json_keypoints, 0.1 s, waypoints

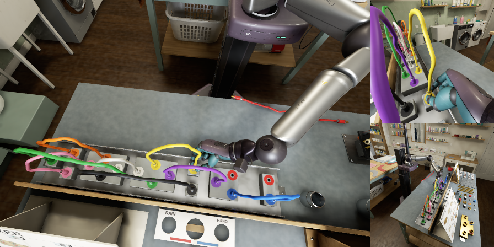R 640 -169 932, 49 -42 -76, -64 -77 0, 2, tips 17 35 124, 16 60 125, 6 45 63, -10 43 56, -22 42 51. Base. Camera 750 -195 1506, -41 -5 -91, -13 99 1
{"arm": {"points": [580.1, -118.8, 1023.5, 646.5, -160.4, 932.0, 632.5, -177.2, 932.0], "thumb": [16.9, 35.3, 124.3], "index": [15.9, 59.6, 125.3], "middle": [6.4, 44.9, 63.0], "ring": [-10.0, 43.2, 55.8], "little": [-21.9, 41.8, 50.9]}, "base": [0.0, 0.0, 0.000]}

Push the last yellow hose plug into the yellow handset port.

{"arm": {"points": [582.6, -118.7, 1018.0, 648.3, -160.8, 926.3, 635.4, -176.2, 926.3], "thumb": [18.9, 62.4, 112.2], "index": [20.5, 33.7, 113.3], "middle": [6.3, 45.0, 63.0], "ring": [-10.1, 43.5, 55.6], "little": [-21.2, 40.9, 51.4]}, "base": [-0.1, -0.5, 0.000]}
